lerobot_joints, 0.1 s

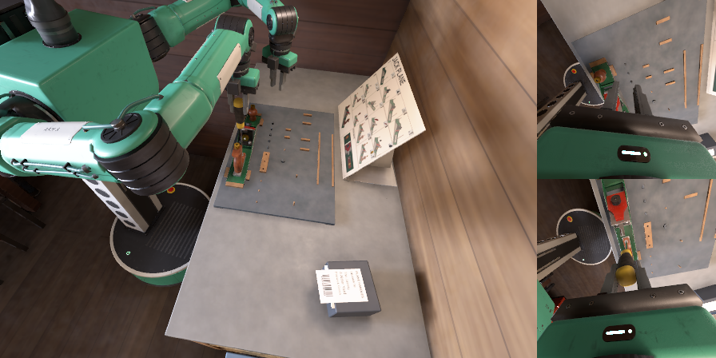R joints 108 3 -87 98 -72 91 -2, 444 120 239, 0 1 -100, 99 12 0, 28. L joints 113 66 -102 116 101 -93 -61, 497 345 194, 0 0 -100, 94 -35 0, 27. Torso joints 614. Base. Camera 694 -435 716, -15 57 -81, 95 31 4
{"right_j1.pos": 107.6, "right_j2.pos": 3.5, "right_j3.pos": -87.4, "right_j4.pos": 97.8, "right_j5.pos": -72.3, "right_j6.pos": 90.7, "right_j7.pos": -1.8, "right_grip.pos": 26, "left_j1.pos": 112.5, "left_j2.pos": 66.5, "left_j3.pos": -102.4, "left_j4.pos": 116.3, "left_j5.pos": 101.3, "left_j6.pos": -93.3, "left_j7.pos": -61.1, "left_grip.pos": 24, "t1.pos": 614.0, "forward.pos": 0.0, "left.pos": 0.0, "turn_left.pos": 0.0}

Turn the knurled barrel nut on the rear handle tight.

{"right_j1.pos": 107.3, "right_j2.pos": 3.5, "right_j3.pos": -87.7, "right_j4.pos": 98.1, "right_j5.pos": -72.7, "right_j6.pos": 90.3, "right_j7.pos": -1.7, "right_grip.pos": 0, "left_j1.pos": 112.5, "left_j2.pos": 66.4, "left_j3.pos": -102.4, "left_j4.pos": 116.3, "left_j5.pos": 101.2, "left_j6.pos": -93.4, "left_j7.pos": -61.2, "left_grip.pos": 24, "t1.pos": 614.1, "forward.pos": 0.1, "left.pos": 0.1, "turn_left.pos": 0.0}
